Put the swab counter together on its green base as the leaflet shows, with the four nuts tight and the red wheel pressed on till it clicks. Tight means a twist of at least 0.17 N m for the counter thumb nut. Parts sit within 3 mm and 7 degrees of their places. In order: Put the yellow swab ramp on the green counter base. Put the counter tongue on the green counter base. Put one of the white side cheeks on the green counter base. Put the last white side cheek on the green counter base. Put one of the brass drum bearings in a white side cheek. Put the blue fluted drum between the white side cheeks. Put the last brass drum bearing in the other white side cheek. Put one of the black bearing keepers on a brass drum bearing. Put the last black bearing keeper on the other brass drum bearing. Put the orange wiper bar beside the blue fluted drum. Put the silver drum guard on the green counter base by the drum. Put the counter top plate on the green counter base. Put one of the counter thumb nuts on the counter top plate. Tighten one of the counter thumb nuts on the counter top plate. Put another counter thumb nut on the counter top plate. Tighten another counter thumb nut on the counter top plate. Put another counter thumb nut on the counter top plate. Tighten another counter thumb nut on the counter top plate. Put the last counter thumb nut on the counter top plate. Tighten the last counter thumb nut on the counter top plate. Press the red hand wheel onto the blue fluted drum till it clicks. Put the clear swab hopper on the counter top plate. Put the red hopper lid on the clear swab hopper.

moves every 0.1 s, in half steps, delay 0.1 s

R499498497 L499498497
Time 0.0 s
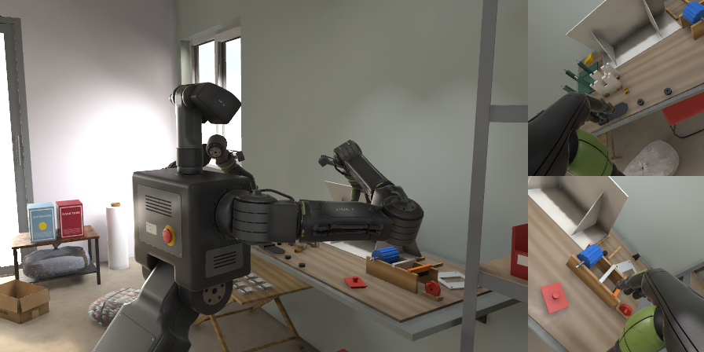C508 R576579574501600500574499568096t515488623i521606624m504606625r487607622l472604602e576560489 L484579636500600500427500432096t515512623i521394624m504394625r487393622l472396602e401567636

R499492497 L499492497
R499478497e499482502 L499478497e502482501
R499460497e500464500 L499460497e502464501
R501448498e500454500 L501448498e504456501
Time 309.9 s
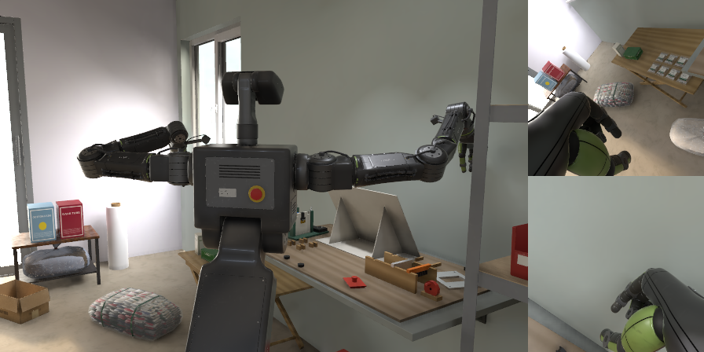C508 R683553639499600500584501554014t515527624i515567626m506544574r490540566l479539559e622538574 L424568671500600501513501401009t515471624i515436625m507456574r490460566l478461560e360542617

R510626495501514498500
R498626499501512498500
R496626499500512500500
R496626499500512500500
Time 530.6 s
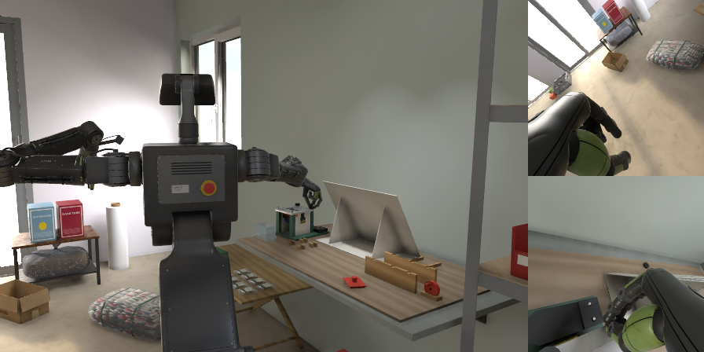C508 R558607759501600502599499487000t514539622i523545622m506561625r490543556l478542551e531560684 L342568651499600500556501417009t515471624i515436625m507456574r490460566l478461560e309542573

Rt499497500i501501500m499500500
Rt498495500i501503500m497502500
Rt498493501i501506501m498503500
Rt499486501i502518502m499509499r500499502l500499502
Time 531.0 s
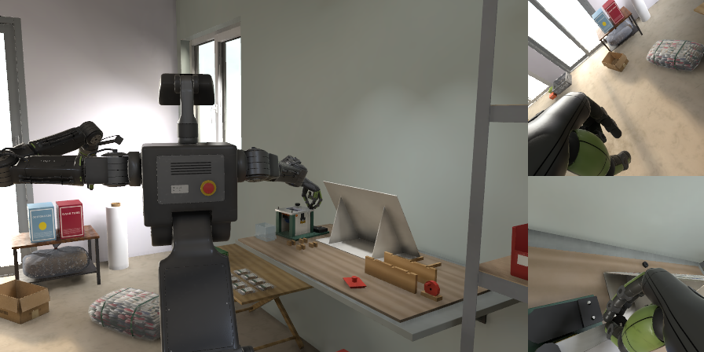C508 R557607759501600501599499487006t515536622i524548622m506566626r490543556l478542551e530560684 L342568651499600500557501418009t515471624i515436625m507456574r490460566l478461560e309542573

Rt499484502i502519503m500509499r500499504l501497503
Rt500489501i500516502m500509499r501497505l500498505
Rt501496501i499509502m501500500r500499506l500499503
Rt501501500i499504501m501496500r500500504l500500502
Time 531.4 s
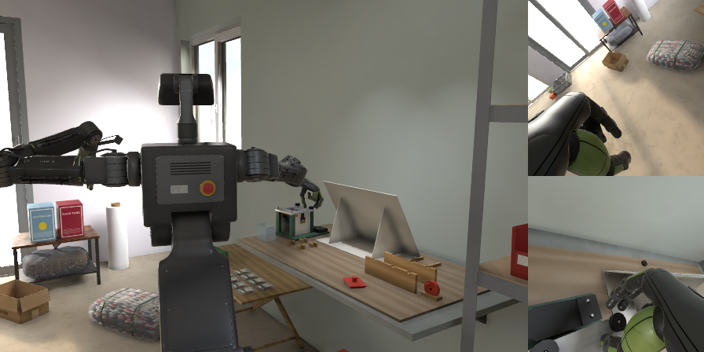C508 R557607758501600501599499487036t514521624i525568625m506576625r490540560l478539555e530561684 L342568651499600500557501418009t515471624i515436625m507456574r490460566l478461560e309542574

Rr500501503l501500502
R499498496499492502500m500497500r500500502
R498498489499478502500r500500502
R498498487499460502500l500500502
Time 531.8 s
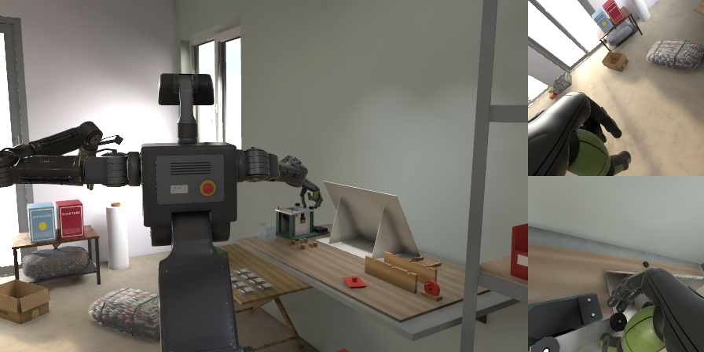C508 R557607758500600500600500491033t514523624i524570626m506571625r490541565l479539557e531561684 L342568651499600500557501418009t515471624i515436625m507456574r490460566l478461560e309542574

R500496489500446500500r500500501
R500494494500440500500
R499494496501440503500
R499494496501448503500
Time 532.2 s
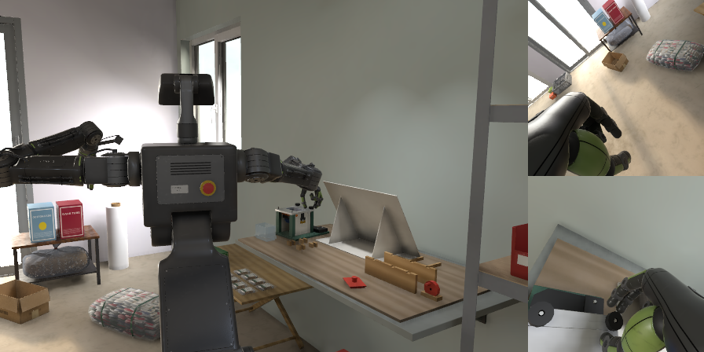C508 R556607756500600500595500530033t514523624i524570626m506570625r490541566l478539559e544563674 L342568651499600500557501418009t515471624i515436625m507456574r490460566l478461560e309542574

R499496496500462500500
R499496497500478500500
hold
R501496498502498501500
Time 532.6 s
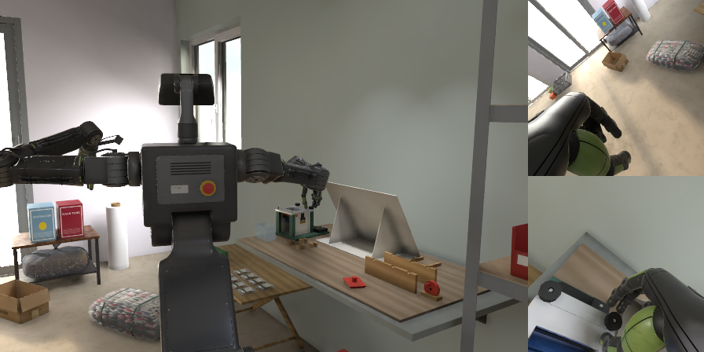C508 R556607756500600499585501552033t514523624i524570626m506570625r490540566l478539559e550562668 L342568651499600500557501418009t515471624i515436625m507456574r490460566l478461560e309542574

hold
hold
R501498498
R503500497i499497499m500499500
Rt501504500i499494499m500495500
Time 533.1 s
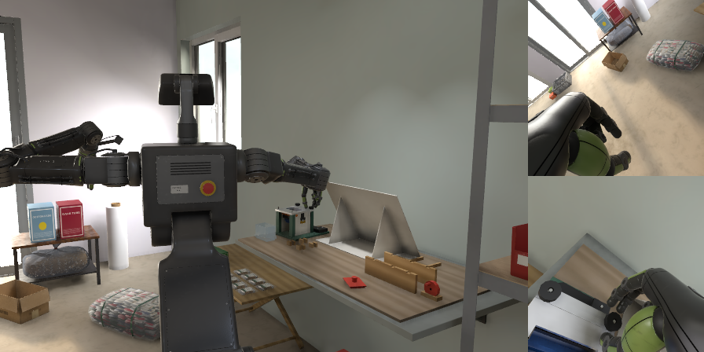C508 R556607756500600500585500553033t514523624i524570626m506570625r490540566l478539559e551562667 L342568651499600500557501418009t515471624i515436625m507456574r490460566l478461560e309542574

R501498496i500494500
Rm500495500
Rt500503500i500496500m500495500
Rt500503500i500495500m500499500
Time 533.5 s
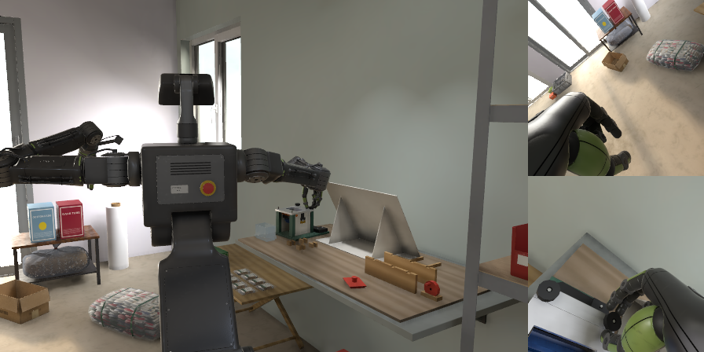C508 R557607756500600500585500553024t515526624i524564625m506566625r490540566l478539559e551562667 L342568651499600500557501418009t515471624i515436625m507456574r490460566l478461560e309542574

Ri500495500m500501500
Rt500503500i500495500
Rt500499500i499499499m500499499
Rt501509498i499495498m500494498r500500499l501500499
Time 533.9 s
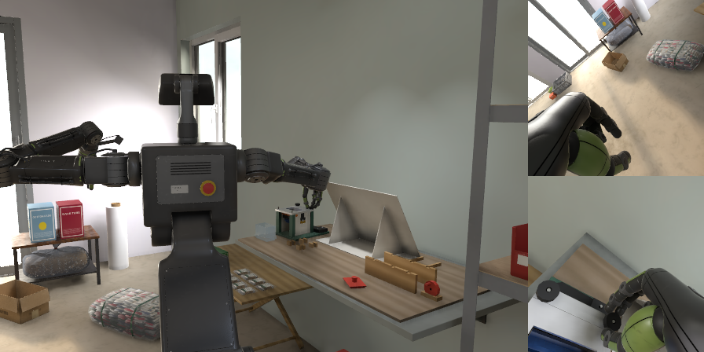C508 R557607756500600500585500553020t515529624i524560626m506566626r490540566l478539559e551562667 L342568651499600500557501418009t515471624i515436625m507456574r490460566l478461560e309542574

Rt501515496i498492497m500491497r500500497l501500497
Rt502518495i498490497m499490497
Rt502519493i498490496m499489496r500500497
Rr500500497l501500498
Rt502521493i498488496m500487495l501501498
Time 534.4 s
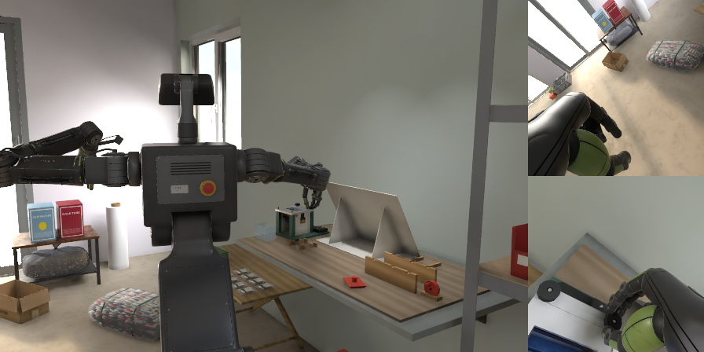C508 R557607756499600500585500553016t515531623i524559625m506564625r490540562l479539556e551562667 L342568651499600500557501418009t515471624i515436625m507456574r490460566l478461560e309542574

Rt502524491i498487495m500485494r500500497l500501498
R499496496500506500500t503528489i497485495m499484493r500500497l500500498
R499498496500514500500i497486495l500500498
R499498497500522500500r500501497l500501498
R499498496500524500500
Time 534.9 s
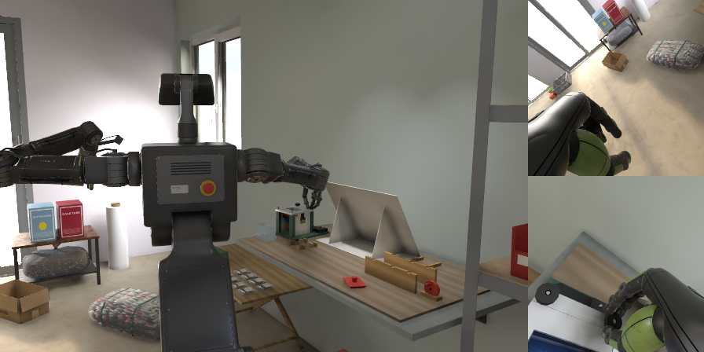C508 R557607756500600500588500547014t515531624i524558625m505564625r490540559l479540553e550562668 L342568651499600500557501418009t515471624i515436625m507456574r490460566l478461560e309542574

R501500496498524499500
R500500494498524499500
R500500494498526499500t501526489m501483493r499501499l500501499
R500500494498526499500
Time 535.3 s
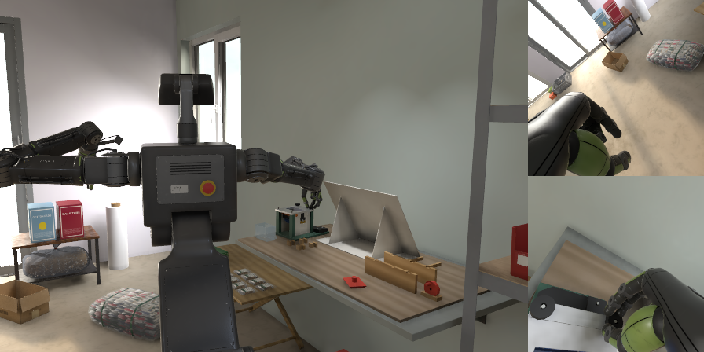C508 R557607756500600501595500531012t516533623i524556625m505565625r490541557l479541552e546563672 L342568651499600500557501418009t515471624i515436625m507456574r490460566l478461560e309542574

R501500492500524500500
R501500492500524500500
R500500494498526499500
R501498492497526501500i497490495m497481491r500501499
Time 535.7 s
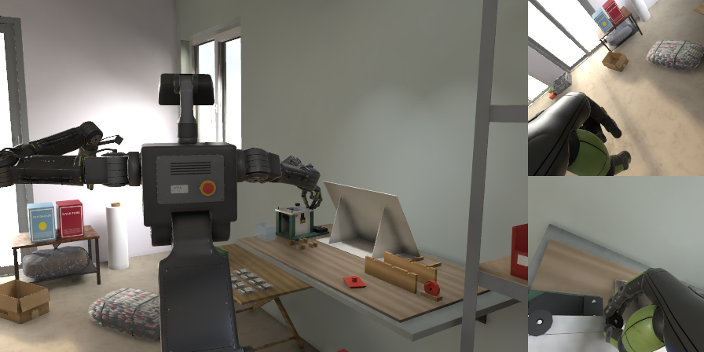C508 R557607757500600501599500515012t514533623i524555625m508566626r490542556l478542551e542564675 L342568651499600500557501418009t515471624i515436625m507456574r490460566l478461560e309542574

R501500492497524501500
R502500490498526499500t506525490i497491496m498480491
R500498489498522499500
R500500489498516499500
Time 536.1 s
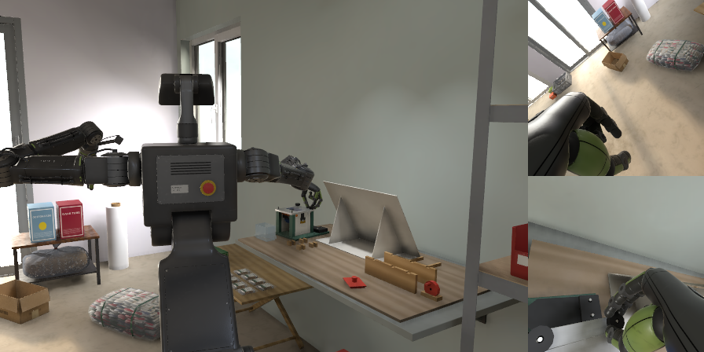C508 R557607757500600501600500498012t512533623i523554624m506566626r490543556l478542551e537563679 L342568651499600500557501418009t515471624i515436625m507456574r490460566l478461560e309542573

R500500489500512500500
R500500489500510500500t508525490
R498500489497510501500t505526489i498490496m498477490
R498498489497510501500t501523490
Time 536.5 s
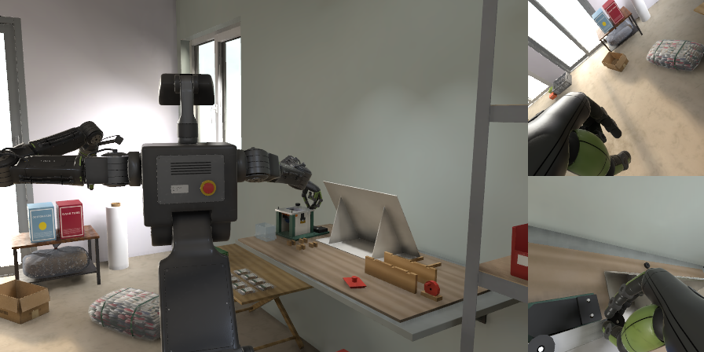C508 R557607757500600501600500491008t518536623i523553624m507566625r490543556l478542551e534563681 L342568651499600500557501418009t515471624i515436625m507456574r490460566l478461560e309542573

R498498489497514501500
R494498487498520499500t496520491i498489496m498482493
R493500489498524499500
R493500489497524501500
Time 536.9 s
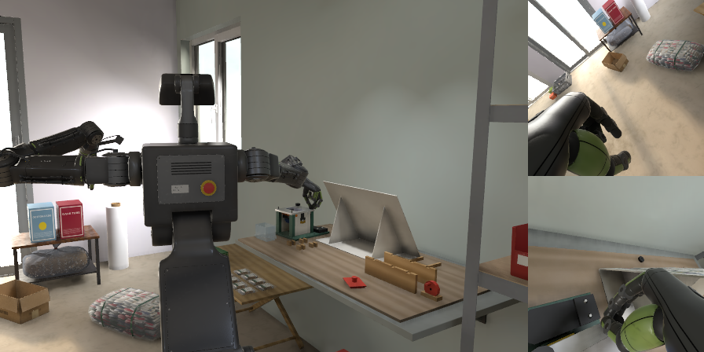C508 R558607757500600501598500480002t522541622i523551624m508564626r490543556l478542551e531561683 L342568651499600500556501417009t515471624i515436625m507456574r490460566l478461560e309542573

R493500489497518501500t497522490i497489495m497480492
R493500489497510501500
hold
Ri498489495
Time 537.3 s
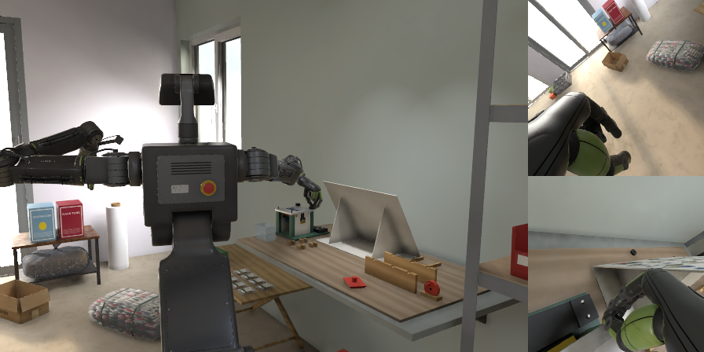C508 R558607757500600501595500470000t522546620i522551624m505563626r490543556l478542551e525559687 L342568651499600500557501418009t515471624i515436625m507456574r490460566l478461560e309542573

Rm500481491
R495496496500500500500t496514493m500482492r500500501
Rt495502498i499496497m500491495r500500503l501499502
Rt493484504i501510500m500505499r500499504l501499503
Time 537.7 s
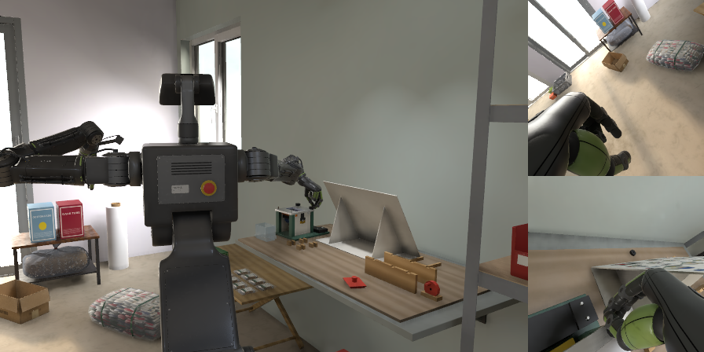C508 R559607757501600501595500470000t522547620i524554625m506559625r490543556l478542551e525559687 L342568651499600500556501417009t515471624i515436625m507456574r490460566l478461560e309542573

Rt493474505i502518501m500513500r500499506l500499505
Rt493473505i501515500m500513500r500499504l500499504
Rt493473504i499510500
Rt497489501m500503500r500500502l500500502
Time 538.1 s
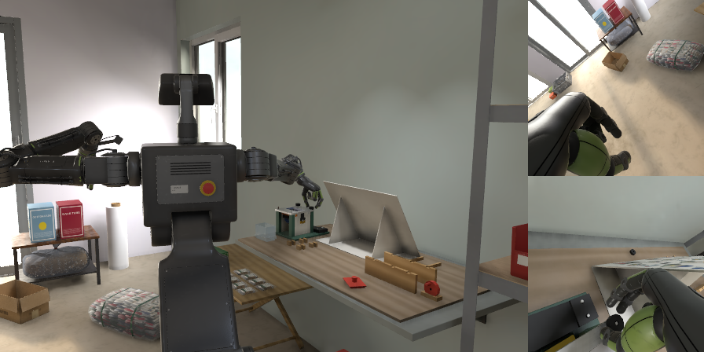C508 R558606757500600501595500470032t516525624i525571625m506572625r490541562l478540556e524558687 L342568651499600500557501418009t515471624i515436625m507456574r490460566l478461560e309542573

Rt499498500i499501500r500500502l500500502
R501494496t501503500m500499500r500500502
R496480494r500500502
R492470493l500500501
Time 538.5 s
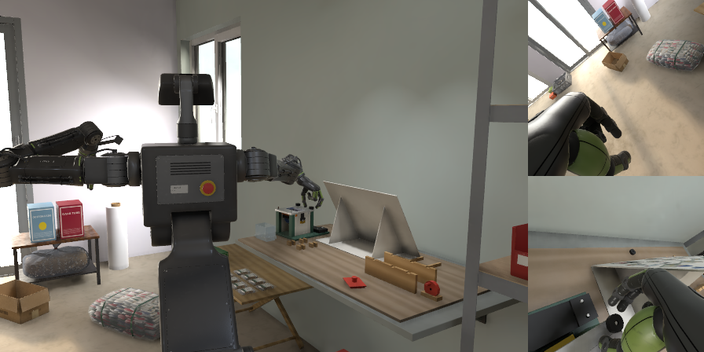C508 R558606756500600500595500470038t515520624i524572625m506573625r490541564l478540558e524558687 L342568651499600500557501418009t515471624i515436625m507456574r490460566l478461560e309542574

R494466494t500501500r500499501
R499470497r500499501l501499501
R501482498
hold
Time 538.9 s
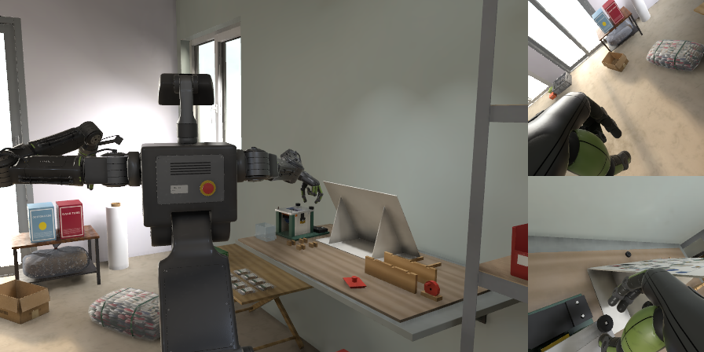C508 R557600756500600501595500470037t515521624i524572625m506572625r490540566l478540559e526557687 L342568651499600500557501418009t515471624i515436625m507456574r490460566l478461560e309542574

hold
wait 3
R501498496
hold
hold
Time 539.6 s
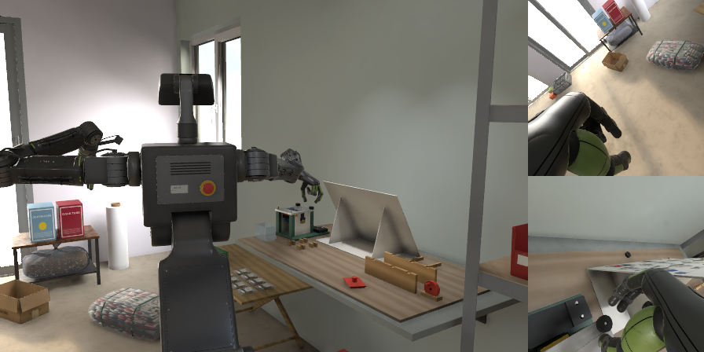C508 R557600756500600501595500470037t515521624i524572625m506572625r490540566l479539559e527557687 L342568651499600500557501418009t515471624i515436625m507456574r490460566l478461560e309542574

hold
R501498498499482502500t500501500
R499500496499464502500t500508499i500497500m500497500r500500499l500500499
R502502494500446500500t500502500i500498500m500498500r500500501l500500501
R499504496502436501500t501508498i500496499m500496499r500500499l500500499
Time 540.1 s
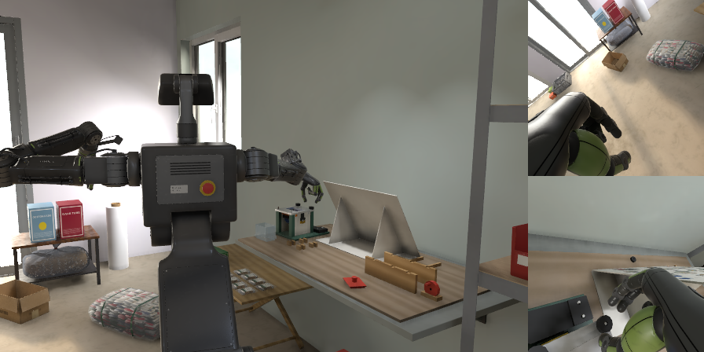C508 R557600756500600500598500482034t515523624i524572625m506572625r490540566l479539559e532559683 L342568651499600500557501418009t515471624i515436625m507456574r490460566l478461560e309542574

R499504496502432501500t500498500i500499500m501500500r500500501l500500501
R499502496502430501500i500500501
R499502497502430501500i500501501m500501501e559492447
R499502497502432501500
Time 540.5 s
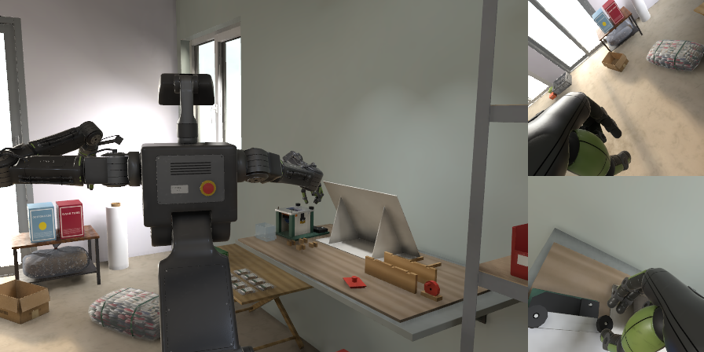C508 R557601755500600500595500531030t515525624i524570625m507570625r490540566l479539560e546563672 L342568651499600500557501418009t515471624i515436625m507456574r490460566l478461560e309542574

R499504496500432500500
R501504496499430502500
R501502496501430503500
R501500496504434501500
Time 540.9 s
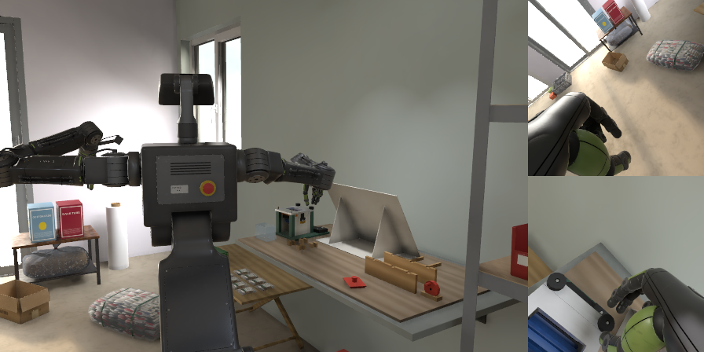C508 R557603754500600499567501574031t515524624i524570626m506570626r490540566l479539560e556560662 L342568651499600500557501418009t515471624i515436625m507456574r490460566l478461560e309542574

R501502498502442501500
R501502498502452501500
R501506498502472501500
R501512498
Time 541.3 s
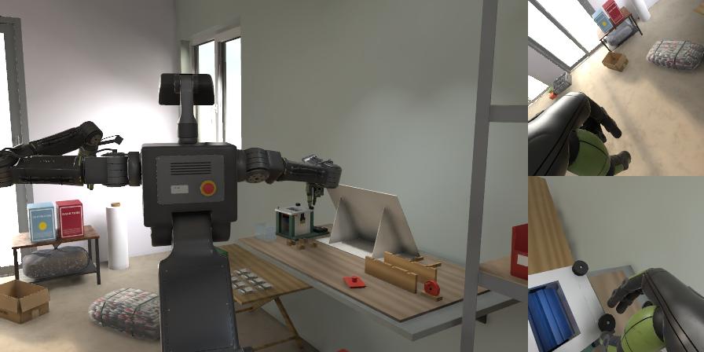C508 R557604754500600499529501596031t515524624i524570626m506570626r490540566l479539560e560558656 L342568651499600500557501418009t515471624i515436625m507456574r490460566l478461560e309542574

hold
R499502497
hold
R499498497500500500500
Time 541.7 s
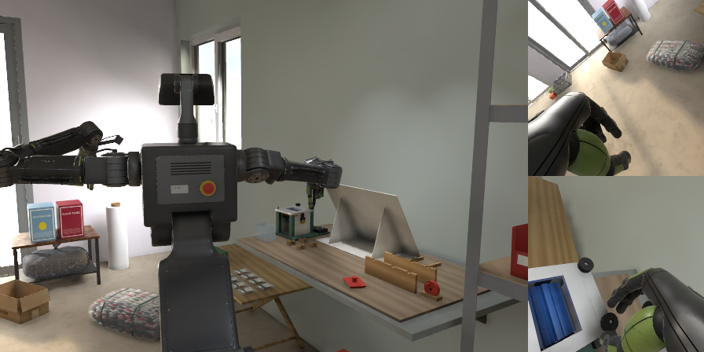C508 R557606754500600500525500597031t515524624i524570626m506570626r490540566l479539560e561558655 L342568651499600500557501418009t515471624i515436625m507456574r490460566l478461560e309542574

hold
R497502497
R495506496t500504501i500494500m500494500
R497506497
R499500497t500505500i500494499
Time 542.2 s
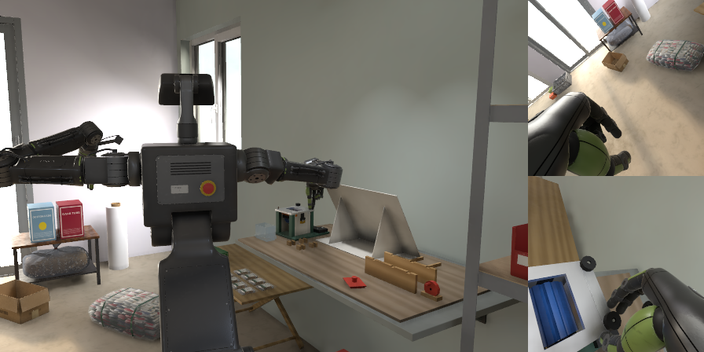C508 R556607754500600500525500597027t515525624i524567626m506567626r490540566l479539560e561558655 L342568651499600500557501418009t515471624i515436625m507456574r490460566l478461560e309542574

Rt500506500i500493500m500499500
Rt500506500
Ri500497500m500500499
Rt500506498i499496498m500495498r500500499l500500499
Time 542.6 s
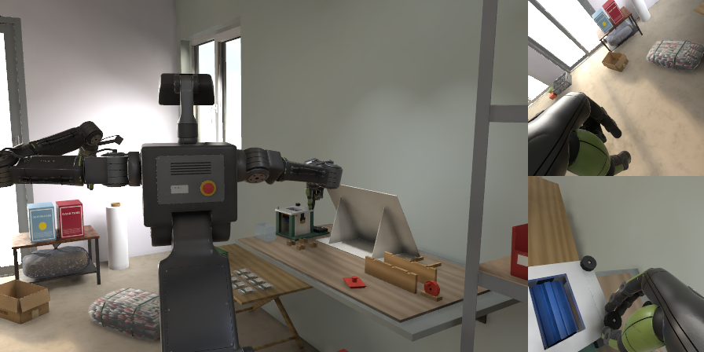C508 R556607754500600500525500597019t515530625i524562626m506567626r490540566l479539560e561558655 L342568651499600500557501418009t515471624i515436625m507456574r490460566l478461560e309542574

Rt502519493i498489496m500488496r500500497l500500498
Rt503531486i497483493m499482493l501500497
Rt504534484i497481493m499481492r500500497
Rm499481491r500500497l501501497
Rr500500497
Rr500500497l501500498
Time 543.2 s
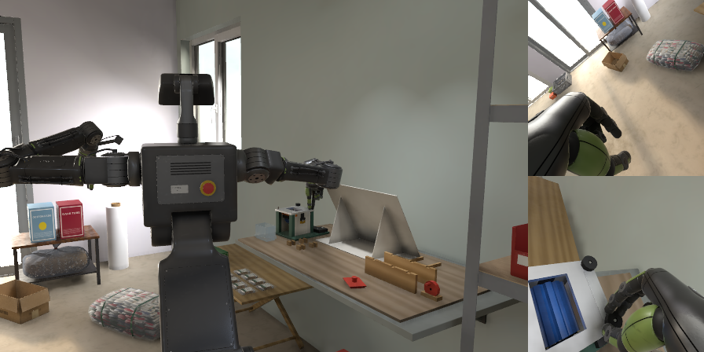C508 R556607754500600500525500597013t516533624i524559625m506565625r490540563l479539557e561558655 L342568651499600500557501418009t515471624i515436625m507456574r490460566l478461560e309542574

Rm499480491r500500497l500500498
hold
Rt502532485i496486494r500501497l500500498
R503496497500512500500
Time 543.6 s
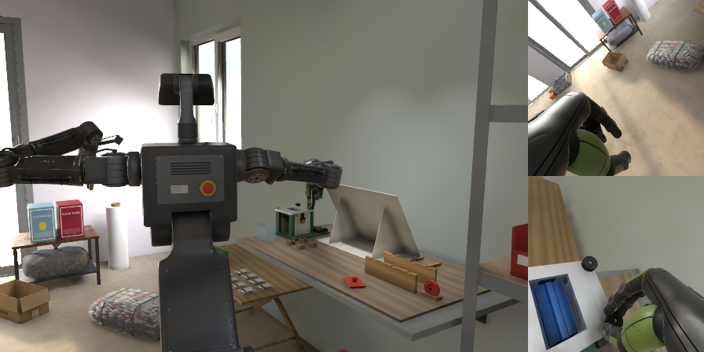C508 R556607754500600500525500597012t516534624i524556625m505565625r490540559l479540554e561558655 L342568651499600500557501418009t515471624i515436625m507456574r490460566l478461560e309542574

R503498497500522500500l500501498
R503498497500528500500
R503498497498530499500r499501499
R505500498498530499500
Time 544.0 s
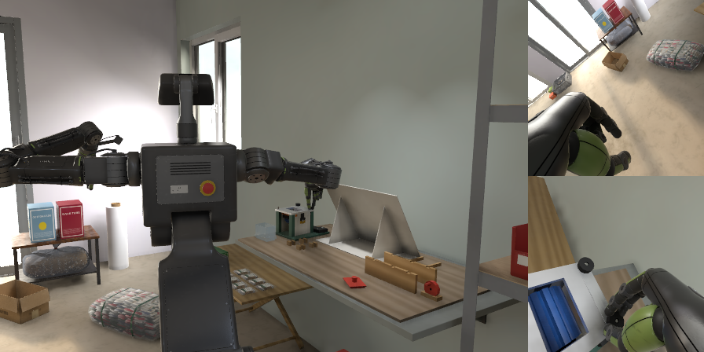C508 R555607754499600500536500593012t514534624i523556625m504566626r490541557l478541552e560559656 L342568651499600500557501418009t515471624i515436625m507456574r490460566l478461560e309542574

R506500496500528500500i498488495m501478490r500501499l500501499
R506500496500522500500
R506502496498516499500
R506502496498514499500t508532485i497490495m498477489r500501499
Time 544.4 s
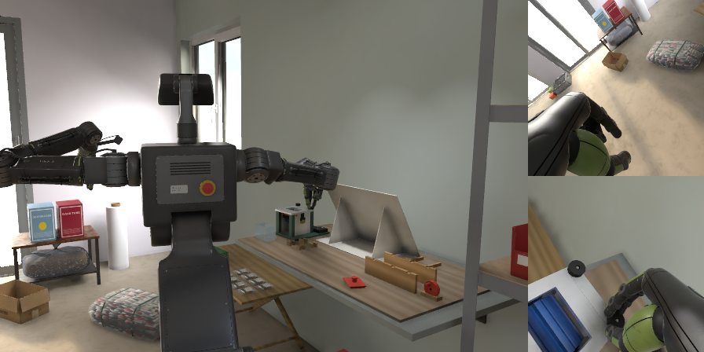C508 R555607754499600501553500585011t512534623i524554624m507567626r490542556l478542551e558560658 L342568651499600500557501418009t515471624i515436625m507456574r490460566l478461560e309542574

R506500496498512499500
R506500494498510499500
R506500494498510499500t510532485i498491496m497476489
hold
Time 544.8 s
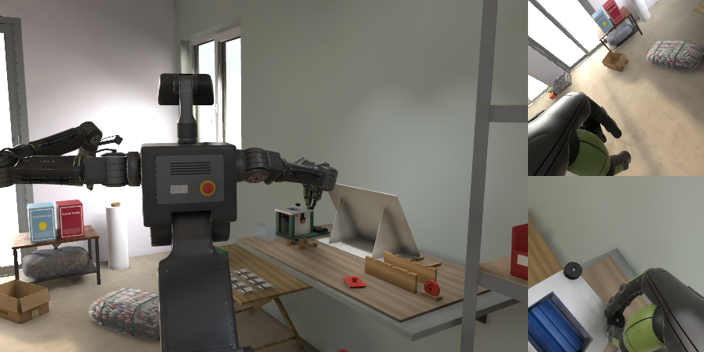C508 R555607755500600500559500581011t510535623i523554624m508567626r490543555l478542551e557561659 L342568651499600500557501418009t515471624i515436625m507456574r490460566l478461560e309542574

R506500494500504500500
Ri498491496m498473487
Rt497520490i497488495m498474488
R501496496500500500500t498523488m500478491
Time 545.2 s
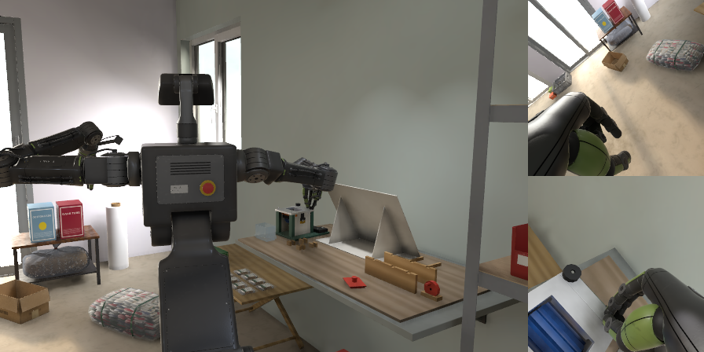C508 R555607755500600501561499579001t521543621i523553623m506566626r490543555l478542551e557561660 L342568651499600500557501418009t515471624i515436625m507456574r490460566l478461560e309542574

hold
Rt499525487i498487494
Rm497479490
Ri498485493
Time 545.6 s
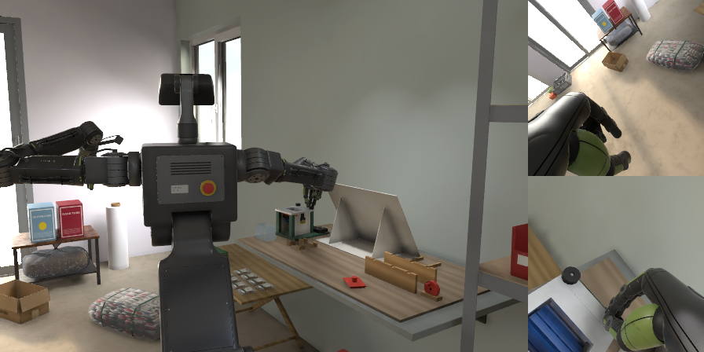C508 R555607756499600502561499580000t522545621i522554624m509563626r490543555l478542551e557561660 L342568651499600500556501417009t515471624i515436625m507456574r490460566l478461560e309542574

Rt498521489i499485494m497480491r499500501
Rt496505496i500494497m498489494r499500503l501499503
R498500489t494484503i502508500m499501498r500499504l501497504
Rt492472504i501515501m499508499r500499506l500499506
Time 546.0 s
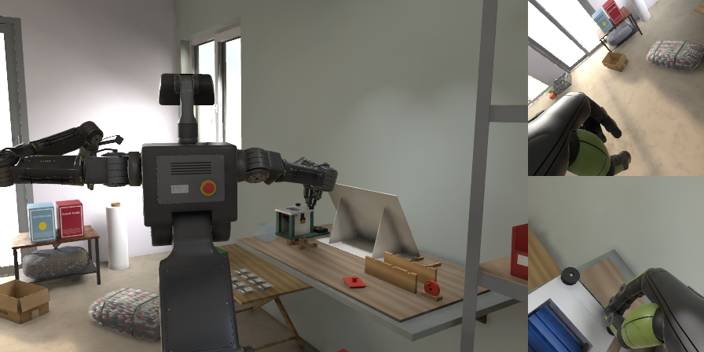C508 R556607756500600502561499579000t523550619i524556625m508562626r490543556l478542551e557561660 L342568651499600500557501417009t515471624i515436625m507456574r490460566l478461560e309542574

Rt493472505i501514501m500508500r500499504l500499504
Rt492474505m500506500
Rt497490502i500503500m500503500r500500502l500500502
Rt499499501m500501500r500500502
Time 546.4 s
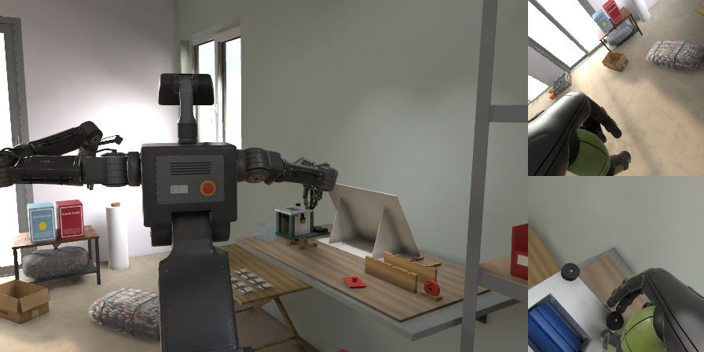C508 R555607754500600501561499579033t515523623i524571626m506571625r490541562l478540557e557561659 L342568651499600501556501417009t515471624i515436625m507456574r490460566l478461560e309542574

R500498500t501503500m500499500r500500502
R507498492498502499500i500499500r500500502l501500501
R514498486t501502500
R513496488498502499500r500499501
